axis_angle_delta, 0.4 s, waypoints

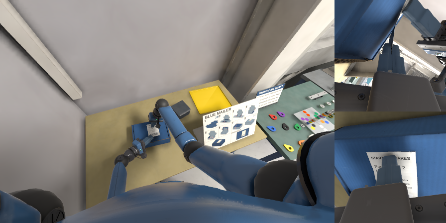R 536 50 957, -4 34 -94, 13 -93 -34, 0. L 438 66 966, 66 -70 -26, 41 5 91, 0. Base. Head -6 56. Camera 98 -8 1759, 56 -6 -83, -10 -99 0

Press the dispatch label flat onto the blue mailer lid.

right position: 0.0 0.0 -0.6; rotation: -0.49 0.84 -0.24 0.3
left position: 0.0 0.0 0.2; rotation: -0.09 0.73 -0.68 0.2; gripper: 1.7
base: 0.0 0.0 0.0
head: 0.1 0.0
